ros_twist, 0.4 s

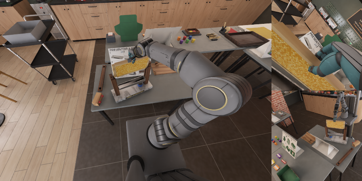R 506 98 371, 16 6 -98, 95 27 17, 16, tips 12 24 104, 17 53 105, 3 53 105. Base. Camera 9 149 770, 54 -8 -84, -15 -99 0

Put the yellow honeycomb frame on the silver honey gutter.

twist: {linear: {x: -0.009, y: 0.002, z: -0.008}, angular: {x: -0.04, y: 0.06, z: 0.09}}
gripper: {position: 0.001}
thumb: {thumb_x: 0.000, thumb_y: 0.000, thumb_z: 0.000}
index: {index_x: 0.000, index_y: 0.000, index_z: 0.000}
middle: {middle_x: 0.000, middle_y: 0.000, middle_z: 0.000}
cmd_vel: {linear: {x: 0.000, y: 0.000}, angular: {z: 0.000}}
